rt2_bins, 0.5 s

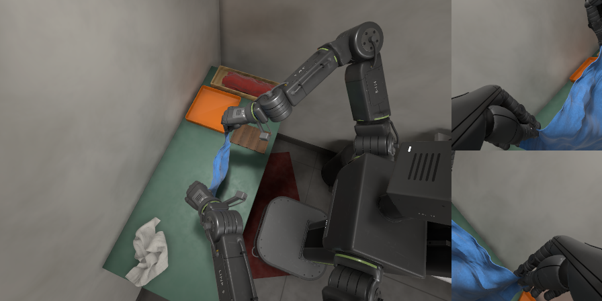R 508 -120 1117, 18 4 -98, 96 20 18, 0, tips 12 42 104, 22 43 106, 2 39 105, -11 38 102, -24 40 91. L 507 94 1102, 7 -24 -97, -94 30 -15, 0, tips 14 -37 105, 21 -40 105, 7 -41 107, -11 -39 102, -23 -40 92. Base. Camera 383 213 1783, 15 -36 -92, -93 -36 -1

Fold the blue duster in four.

0 118 126 125 126 128 135 255 128 128 128 128 128 128 128 128 128 128 128 128 128 128 128 117 128 133 155 115 128 255 128 128 128 128 128 128 128 128 128 128 128 128 128 128 128 128 128 128
